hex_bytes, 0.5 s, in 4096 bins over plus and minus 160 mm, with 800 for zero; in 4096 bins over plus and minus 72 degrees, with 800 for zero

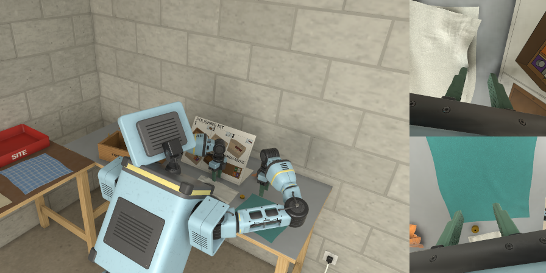R 353 1004 1306, 1 100 0, -54 0 -84, 53. L 131 1113 1556, 0 100 -1, 64 1 76, 38. Base. Camera 1137, 3 48 88, 100 -6 0

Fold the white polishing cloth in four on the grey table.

8008008008008008008577D777B6D68077F77A1A83800800800
